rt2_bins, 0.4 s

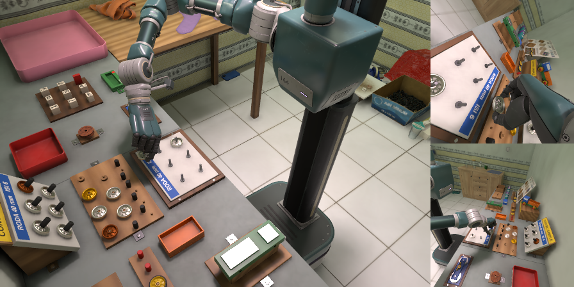R 507 -125 77, 37 3 -93, -4 100 2, 21, tips 15 21 124, 15 69 125, 7 45 63, -10 42 57, -22 41 52. Base. Camera 680 524 765, -37 -59 -71, -84 54 0

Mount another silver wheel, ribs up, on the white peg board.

0 63 143 123 128 128 152 239 128 128 128 128 128 128 128 128 128 128 129 127 128 129 127 128 128 128
